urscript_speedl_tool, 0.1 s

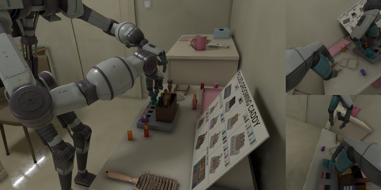R 30 446 914, -5 100 5, 57 -2 82, 6, tips 22 39 153, 24 75 154, 9 56 79. L 73 374 1094, 20 97 -11, -86 23 46, 18, tips 21 -31 153, 23 -84 154, 9 -54 93. Base. Camera 528, -3 44 90, 100 7 0

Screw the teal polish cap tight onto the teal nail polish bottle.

speedl(in_tool([0.000, 0.000, 0.000, -0.08, -0.05, 1.66]), a=5) # right
rq_move(255) # right
set_thumb([0.000, 0.000, 0.000]) # right
set_index([0.000, 0.000, 0.000]) # right
set_middle([0.000, 0.000, 0.000]) # right
speedl(in_tool([0.000, 0.000, 0.000, 0.00, 0.00, 0.00]), a=5) # left
rq_move(216) # left
set_thumb([0.000, 0.000, 0.000]) # left
set_index([0.000, 0.000, 0.000]) # left
set_middle([0.000, 0.000, 0.000]) # left
set_base([0.000, 0.000, 0.00])
